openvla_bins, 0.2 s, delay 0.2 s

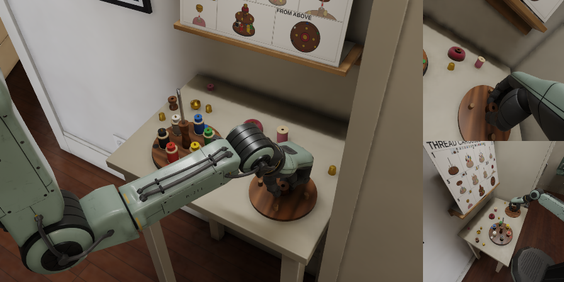R 160 102 980, 8 71 70, 73 -52 44, 18, tips 19 38 148, 31 74 150, 8 76 149, -13 49 73. Camera 800, -8 -71 -70

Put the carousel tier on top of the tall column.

120 112 119 128 128 128 6 128 128 128 128 128 128 128 128 128 128 128 126
